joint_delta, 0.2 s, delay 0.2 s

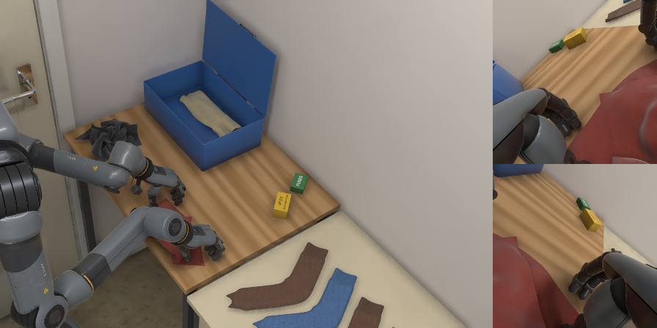R joints -8 17 -25 104 -7 -57 33, 497 -201 819, 0 -1 -100, 100 -4 0, 44, tips 16 17 123, 26 77 124, 6 77 124, -15 78 121. L joints 10 12 -48 91 -10 -61 47, 507 6 817, -2 -1 -100, -98 17 1, 44, tips 17 -16 124, 26 -77 124, 6 -77 124, -15 -77 121. Torso joints 762. Base. Camera -69 -1134 2242, 42 57 -70, 84 -54 7

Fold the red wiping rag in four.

R501499500494499505501497t501503500i500498500m500498500r500497500 L499499499494497507503497t500497500i500502500m500502500r500503500 B500500500
